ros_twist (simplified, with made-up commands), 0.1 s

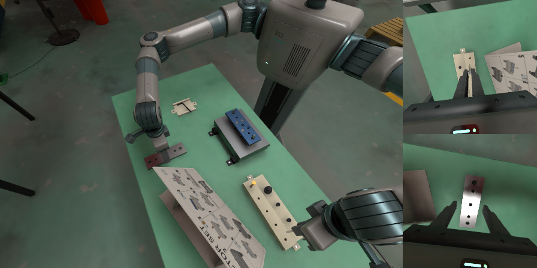R 700 -170 49, 0 0 -100, -35 -94 0, 78. L 629 361 169, 0 -1 -100, 94 -35 0, 10. Base. Camera 843 190 741, -39 -37 -84, -67 74 -1

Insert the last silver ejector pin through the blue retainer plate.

right_twist: {linear: {x: 0.000, y: 0.000, z: 0.000}, angular: {x: 0.00, y: 0.00, z: 0.00}}
right_gripper: {position: 0.078}
left_twist: {linear: {x: -0.127, y: -0.184, z: 0.070}, angular: {x: 0.00, y: 0.00, z: 0.00}}
left_gripper: {position: 0.000}
cmd_vel: {linear: {x: 0.000, y: 0.000}, angular: {z: 0.00}}
